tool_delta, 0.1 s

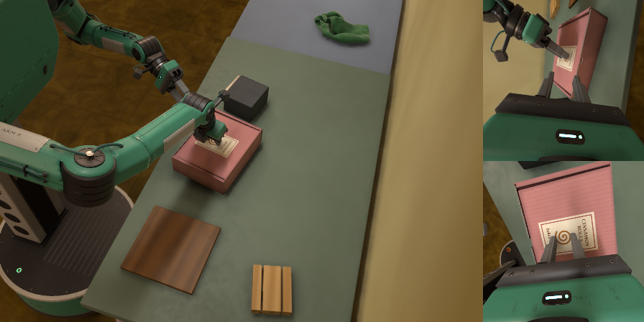R -41 1030 873, 18 94 31, 86 0 -51, 29. L -124 981 978, 63 41 -66, -37 91 21, 38. Base. Camera 1113, 4 79 61, 100 -4 0

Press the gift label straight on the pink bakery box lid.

R499500504500500500500 L500500500 B500500500
